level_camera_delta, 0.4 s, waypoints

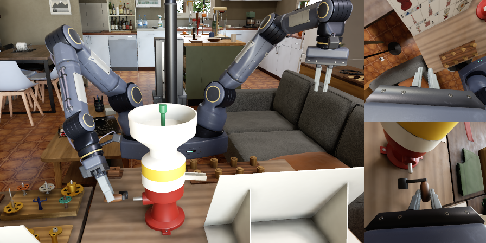R -202 506 719, 43 81 -40, 10 -48 -87, 23. L 428 232 900, 0 100 0, -92 0 39, 14. Base. Camera 614, 0 36 93, 100 0 0

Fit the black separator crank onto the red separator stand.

R506502481498500500478 L500500500 B500500500
